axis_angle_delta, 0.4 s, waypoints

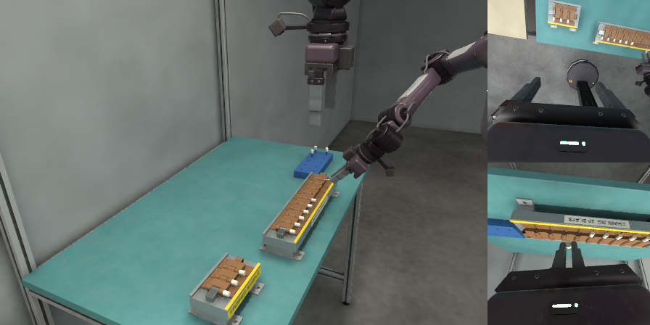R 482 -172 132, 67 -5 -74, -6 99 -12, 10. L 438 265 481, 0 0 -100, 0 -100 0, 110. Base. Camera 293 945 684, 38 -83 -41, -92 -40 -3

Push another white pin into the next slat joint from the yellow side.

right position: -0.7 2.6 -4.1; rotation: 0.66 -0.27 -0.70 10.2; gripper: 0.0
left position: 0.0 0.0 0.0
base: 0.0 0.0 0.0
